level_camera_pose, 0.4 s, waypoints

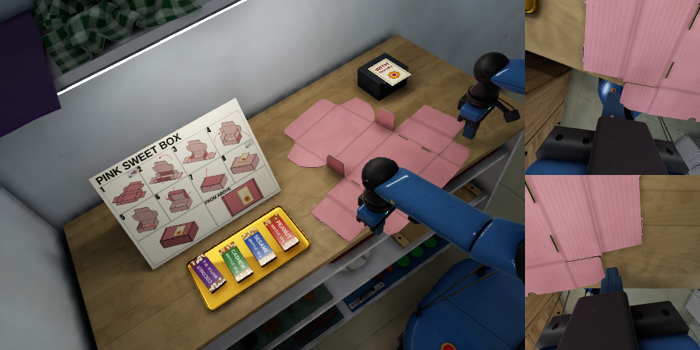R 416 888 750, 0 100 0, 74 0 67, 0. L 116 888 479, 0 100 1, 74 -1 68, 0. Base. Camera 927, -15 78 61, 98 19 0
R604722437500600500574500567000 L529722370500600501574499568000 B500500500

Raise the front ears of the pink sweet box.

R604722438500600500574500567000 L529722370500600500574500568000
